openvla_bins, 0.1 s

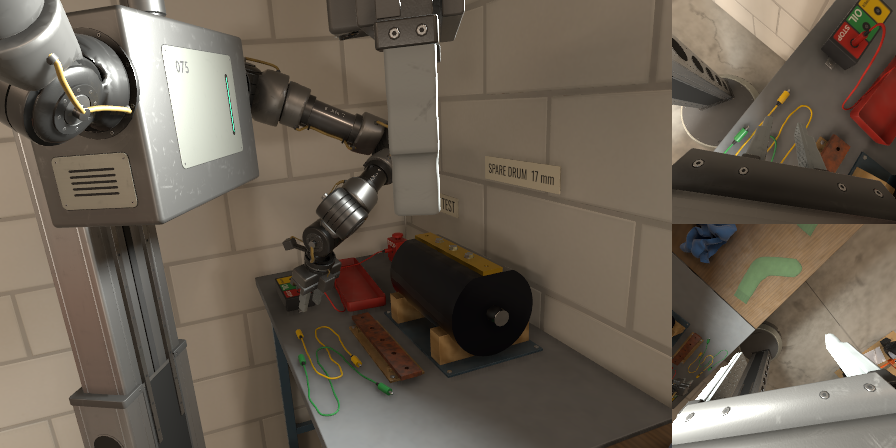R 50 -33 268, 9 96 26, -21 28 -94, 110. L -62 187 1088, -18 79 59, 72 -30 62, 32. Base. Camera 577, -9 -96 -26

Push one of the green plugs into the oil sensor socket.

128 128 128 128 128 128 255 124 138 118 130 151 138 73 128 128 128
